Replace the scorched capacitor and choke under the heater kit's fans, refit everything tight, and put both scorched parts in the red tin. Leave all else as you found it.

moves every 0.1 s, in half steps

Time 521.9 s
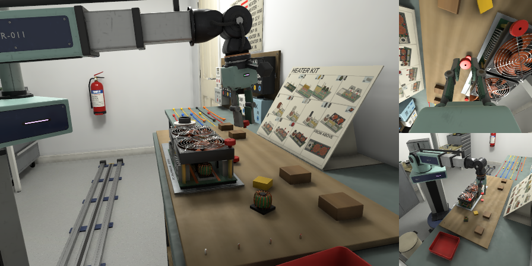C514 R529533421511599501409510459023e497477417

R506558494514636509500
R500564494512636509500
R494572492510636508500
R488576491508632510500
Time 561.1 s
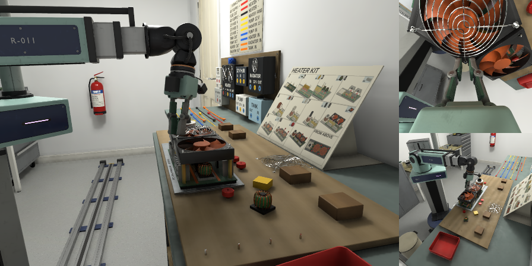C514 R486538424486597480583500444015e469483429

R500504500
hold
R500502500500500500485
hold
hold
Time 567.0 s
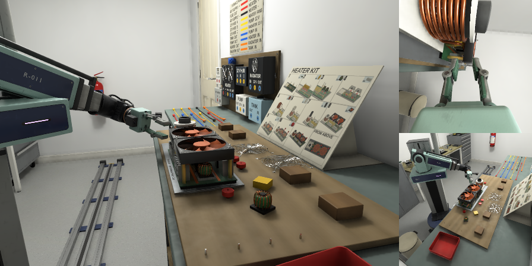C514 R472546459577514438515401496031e417525476

R520506491490480456500
R531502481495488476500
R541500474
R543500470
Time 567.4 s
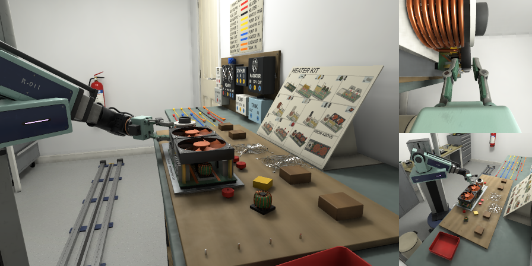C514 R477546456582500443500400500031e417534472

R543500470
R537500474
R527500481
R514498491500500500482
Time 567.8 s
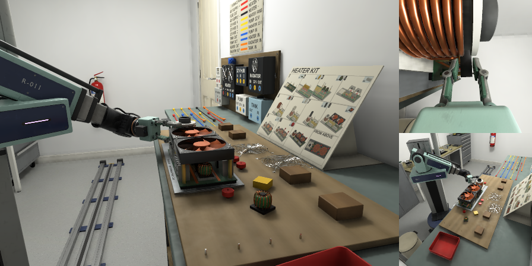C514 R483546452582500443500400500031e422534468

hold
R502500498
hold
hold
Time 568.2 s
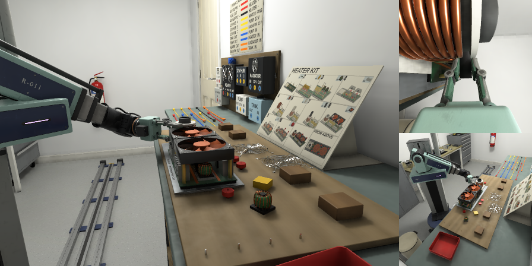C514 R483546452582500443500400500024e422534468

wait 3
R500488500
R500472500
R500452500
R500440500
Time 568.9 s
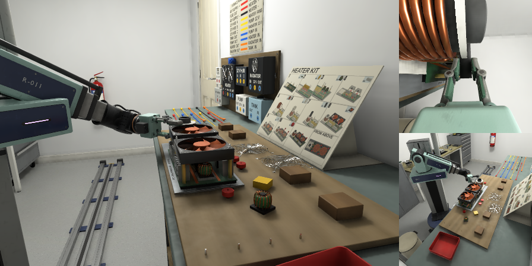C514 R483543452582501443500400499024e422531468

R500430500500500500500
R500424500500502502500
R506412502502510508500
R518406509499516520500
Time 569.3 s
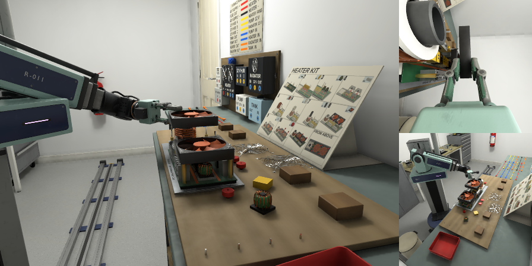C514 R484531452581503442502400499024e422520468

R539412522496524540500
R561424535491526562500
R584448552486524587500
R601468565485516607500
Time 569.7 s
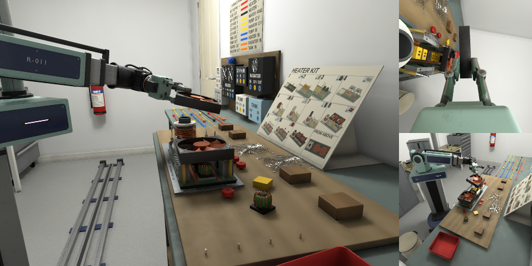C514 R492518457568523431532405500024e436501478

R609490571487504620500
R607510571488492626500
R593534564492482626500
R580556556497474620500
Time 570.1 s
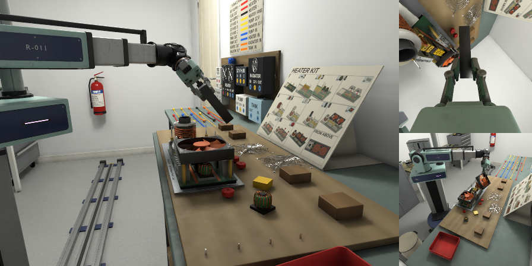C514 R508519468540556428584446505024e467487492

R558576541499474602500
R539584528500478580500
R519580515500486554500
R508568506499492532500
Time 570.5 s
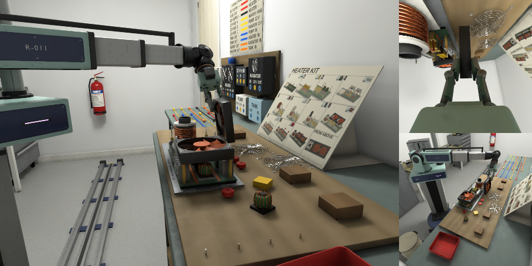C514 R516532473517570431598492517024e487490497

R502556502
R500546502
R500532500
R500518500
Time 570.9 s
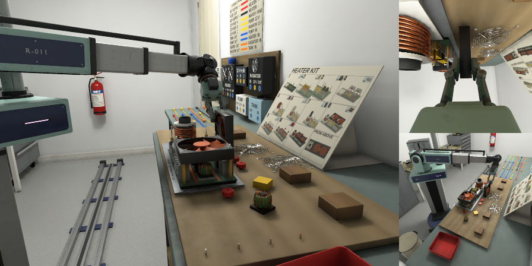C514 R516540474514571431598499518024e489497498

hold
hold
hold
R500502500500500502511
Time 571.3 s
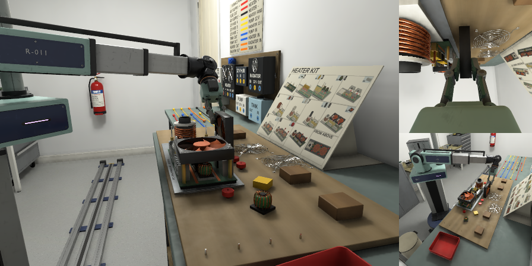C514 R516540474514571431598499518024e489498498

hold
hold
hold
R500498502
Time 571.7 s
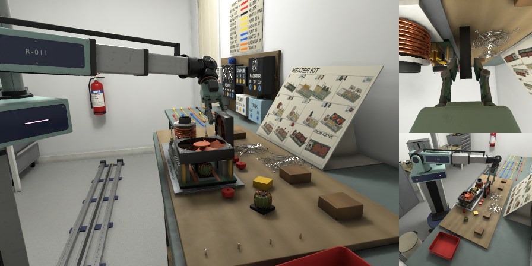C514 R516541473513571431598500518035e489498498

R500490510
R497478522
R494462536502500498500
R490450542508500498500
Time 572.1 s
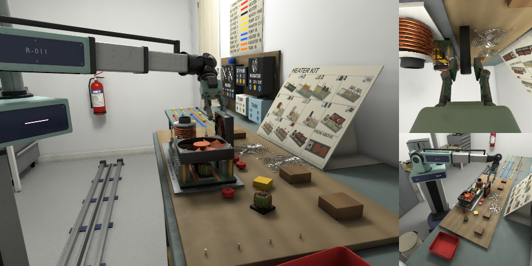C514 R516537477513571431598499518035e489496500

R485440529524506499500
R482436503542516502500
R476432461564530503500
R472432421582544506500
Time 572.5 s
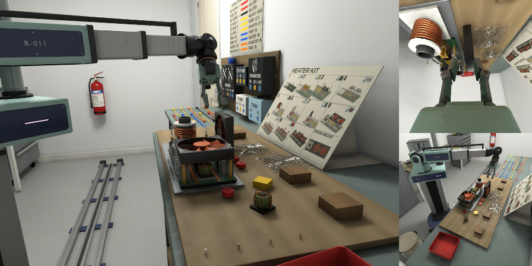C514 R513528478509583445599497511035e488481494

R465438388590554508500
R464444370590560510497
R462456362586562510500
R462464358580564510500
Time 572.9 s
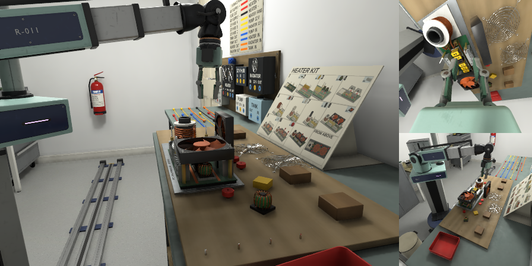C514 R507518456493600496597506476032e489466454

R460474354576564509500
R460482354572564511500
R461492352570566511500
R459500352567568513500
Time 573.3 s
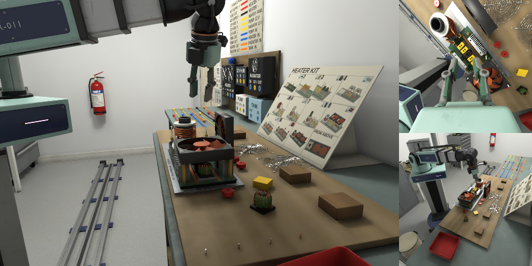C514 R502516435492594534584524452032e482466413

R459510352565568515500
R456518354565568515500
R456530356565570517500
R456540358567570519500
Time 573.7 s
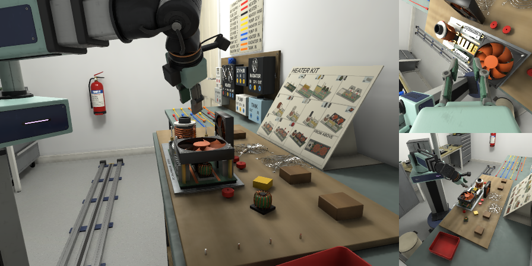C514 R494519409506572570555555438032e469477379

R456550360569570521500
R458560364571570523500
R459572376573568523500
R463580386575566523500
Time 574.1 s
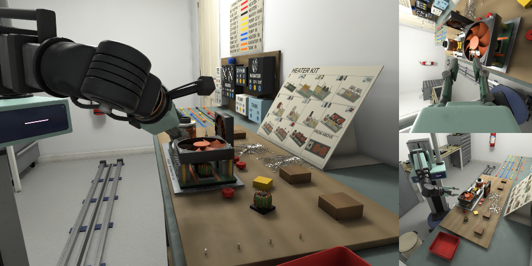C514 R488529387530542586524584451032e452498353

R472586407577562523500
R481588427577556521500
R496578460569544517500
R510560492557530513500
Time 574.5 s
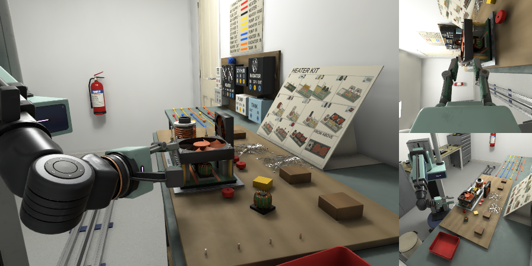C514 R485541377551513585505598482032e438524342

R521538521540516508500
R528520537524508505500
R532508545
R534502548
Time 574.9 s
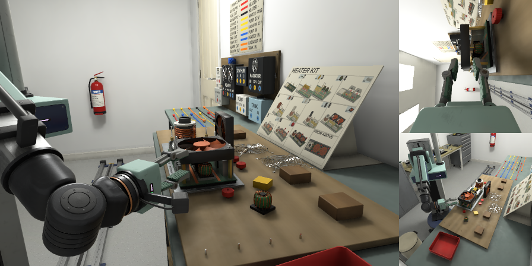C514 R489546381557500582500600500032e439534347

R532502547
R530500543
R523500533
R515500521500500500480
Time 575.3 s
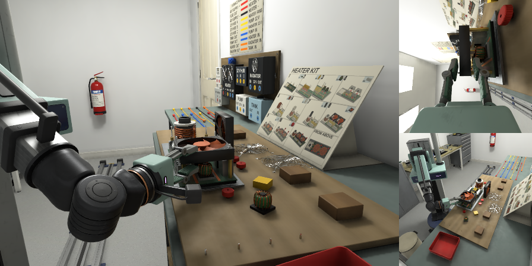C514 R494546388557500582500600500032e443534352

R508500510
hold
hold
hold
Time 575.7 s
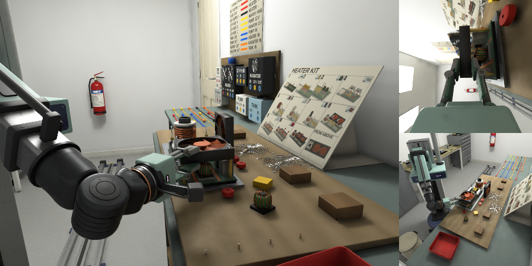C514 R495546389557500582500600500024e444534353

hold
R500488500
R500472500
R500452502
R500440502
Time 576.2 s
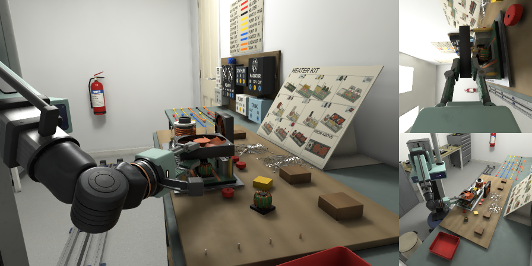C514 R495544389557500582500600500024e443531353

R500434502
R504432500500498504500
R516428501499490516500
R536424504497482532500
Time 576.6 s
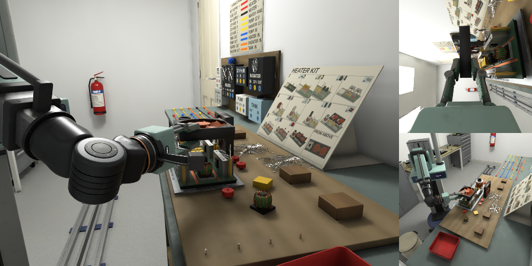C514 R495533389556502583498600499024e444521354

R565426517494472556500
R593434532489470578500
R612450549484472599500
R621466559477482611500
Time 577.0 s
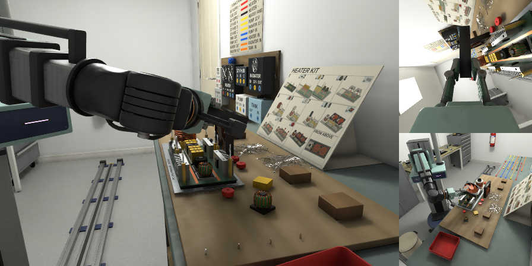C514 R506522393539522589468594491024e465502353

R623486566469494619500
R621506565463506620500
R613528559459518612500
R600548548459524600500
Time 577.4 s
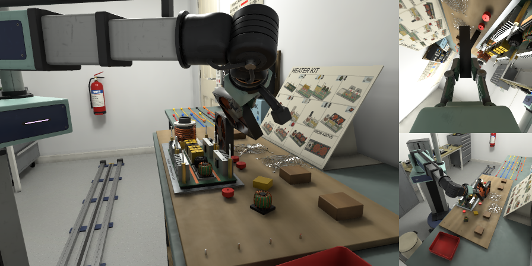C514 R525521403510554584419553475024e499488364

R576564535464524580500
R555572524473520561500
R531568513482512539500
R516560507491506524500
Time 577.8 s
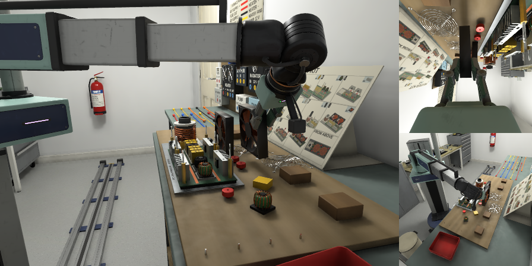C514 R538532409490570570402506481024e519491373

R506550502
R502544500500502504500
R500532500
hold
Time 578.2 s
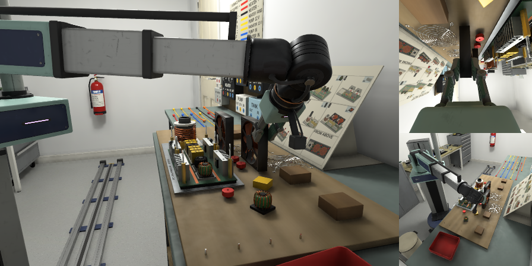C514 R539540410487571569402500482024e521497374

hold
hold
R500504500500500500511
hold
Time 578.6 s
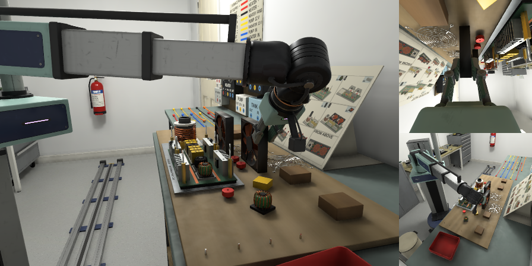C514 R538540410488571570402501482024e521498374

hold
hold
R500498498
R503488488
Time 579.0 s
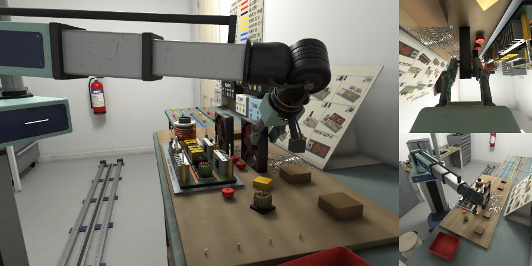C514 R538541410488571570402501482035e521498374

R505476476
R506462464498496494500
R508450458495488484500
R506438466490468462500
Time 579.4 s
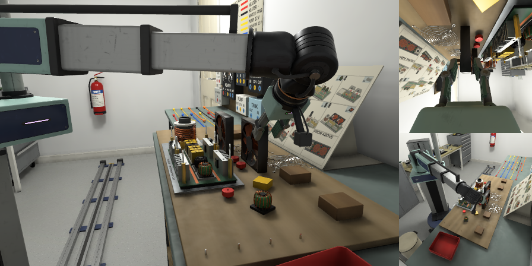C514 R539537406488571569402502481035e521493370

R499430484483446439500
R487428511477424423500
R476432541474408417500
R461440566474396419500
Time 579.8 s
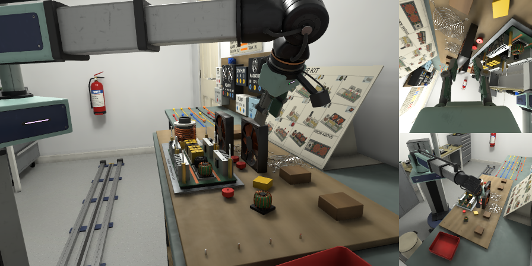C514 R538525405495582558423533446035e517479376

R448448584471388423500
R430458597471384427500
R413466604471382431500
R395478603471380437500
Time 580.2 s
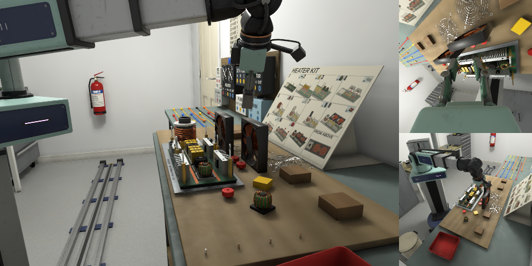C514 R528517419500591542487541410035e503468396

R383488599471378443500
R374504588470376449500
R375518572468374453500
R388534551466372458500
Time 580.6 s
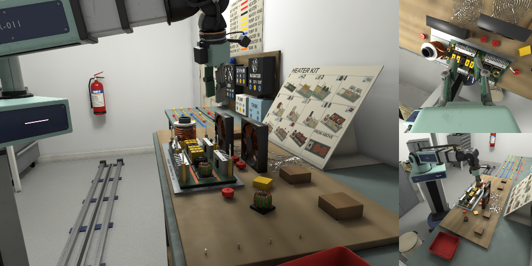C514 R511516432505595529549523416035e481466415

R406550532464370464500
R433572517463370474500
R458590506461372484500
R478608501466390496500
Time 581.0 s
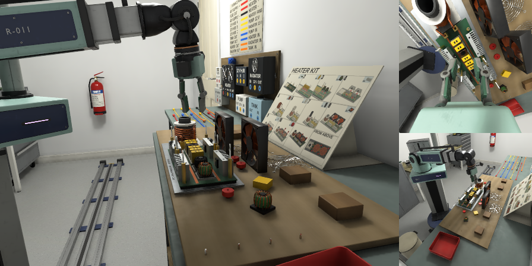C514 R496527438508599512597495477035e468473425

R492614498472414505500
R498604498482444509500
R500588498488468509500
R500568498494486508500
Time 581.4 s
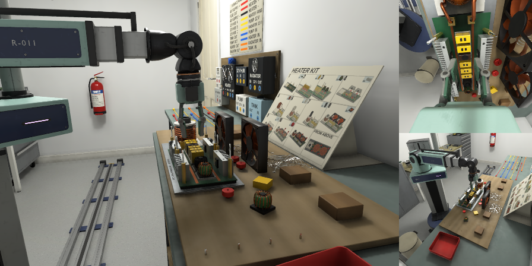C514 R495544438502600501599498516035e470486430

R500552500
R500534500
R498520500500500500484
R498510500500500500500
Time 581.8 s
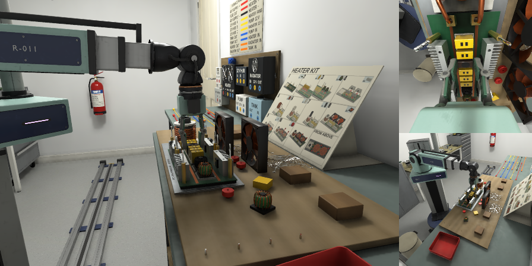C514 R495551437500600500598500518035e471492431

R500504500
hold
hold
hold
R500492500
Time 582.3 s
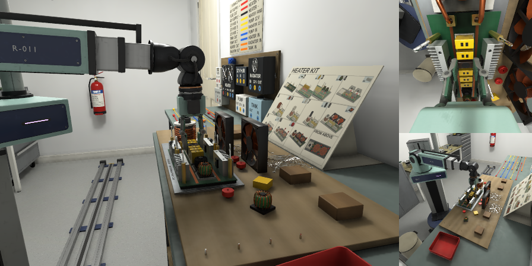C514 R495551437500600500598500518030e471492431

R500482500
R500472500
R500462500
R500470500
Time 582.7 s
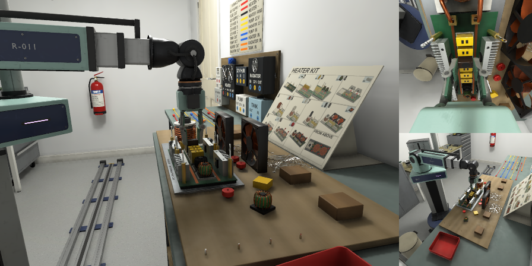C514 R495547437500600500598500518030e471489431

R502484500
R500492500
hold
hold
R500484500
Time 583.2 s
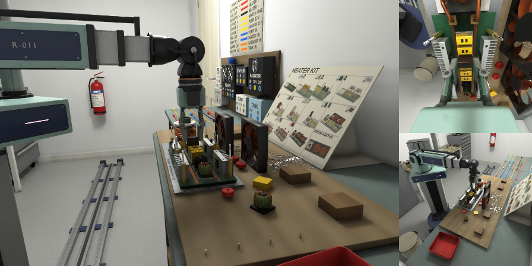C514 R495546437500600500598500518030e471488431

R500466498
R500442490502502494500
R501428474503506488500
R501426440505516484500
